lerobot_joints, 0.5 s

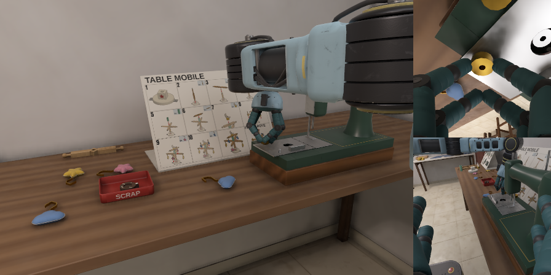R joints -7 44 38 102 -45 99 -148, 369 -337 265, 19 98 -7, 98 -20 -9, 112, tips 19 -66 131, 19 66 131, -19 66 131, -19 -66 131. L joints 84 10 -86 53 84 -103 89, 546 104 96, -18 17 -97, -70 -72 0, 18, tips 19 17 130, 19 -17 131, -19 -6 127, -19 7 127. Torso joints 616. Camera -162 516 370, 90 -31 -31, -33 -94 -2
{"right_j1.pos": -7.4, "right_j2.pos": 44.1, "right_j3.pos": 38.4, "right_j4.pos": 101.6, "right_j5.pos": -45.1, "right_j6.pos": 99.4, "right_j7.pos": -147.8, "right_grip.pos": 100, "right_thumb_x.pos": 18.6, "right_thumb_y.pos": -65.8, "right_thumb_z.pos": 131.2, "right_index_x.pos": 18.6, "right_index_y.pos": 65.7, "right_index_z.pos": 131.2, "right_middle_x.pos": -18.6, "right_middle_y.pos": 65.7, "right_middle_z.pos": 131.2, "right_ring_x.pos": -18.6, "right_ring_y.pos": -65.7, "right_ring_z.pos": 131.2, "left_j1.pos": 84.5, "left_j2.pos": 9.8, "left_j3.pos": -86.4, "left_j4.pos": 53.2, "left_j5.pos": 84.0, "left_j6.pos": -103.3, "left_j7.pos": 89.2, "left_grip.pos": 16, "left_thumb_x.pos": 19.1, "left_thumb_y.pos": 17.1, "left_thumb_z.pos": 130.2, "left_index_x.pos": 18.6, "left_index_y.pos": -17.3, "left_index_z.pos": 130.5, "left_middle_x.pos": -18.6, "left_middle_y.pos": -5.9, "left_middle_z.pos": 127.3, "left_ring_x.pos": -18.6, "left_ring_y.pos": 7.2, "left_ring_z.pos": 127.0, "t1.pos": 616.1}

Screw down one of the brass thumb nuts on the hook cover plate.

{"right_j1.pos": -7.3, "right_j2.pos": 44.3, "right_j3.pos": 38.5, "right_j4.pos": 101.8, "right_j5.pos": -44.9, "right_j6.pos": 99.3, "right_j7.pos": -147.4, "right_grip.pos": 100, "right_thumb_x.pos": 18.6, "right_thumb_y.pos": -65.8, "right_thumb_z.pos": 131.2, "right_index_x.pos": 18.6, "right_index_y.pos": 65.7, "right_index_z.pos": 131.2, "right_middle_x.pos": -18.6, "right_middle_y.pos": 65.7, "right_middle_z.pos": 131.2, "right_ring_x.pos": -18.6, "right_ring_y.pos": -65.7, "right_ring_z.pos": 131.2, "left_j1.pos": 87.9, "left_j2.pos": 17.5, "left_j3.pos": -92.7, "left_j4.pos": 72.4, "left_j5.pos": 75.9, "left_j6.pos": -92.8, "left_j7.pos": 26.8, "left_grip.pos": 2, "left_thumb_x.pos": 18.4, "left_thumb_y.pos": 4.2, "left_thumb_z.pos": 125.3, "left_index_x.pos": 18.6, "left_index_y.pos": 2.3, "left_index_z.pos": 122.4, "left_middle_x.pos": -18.6, "left_middle_y.pos": 3.4, "left_middle_z.pos": 123.1, "left_ring_x.pos": -18.6, "left_ring_y.pos": -2.3, "left_ring_z.pos": 123.2, "t1.pos": 613.8}
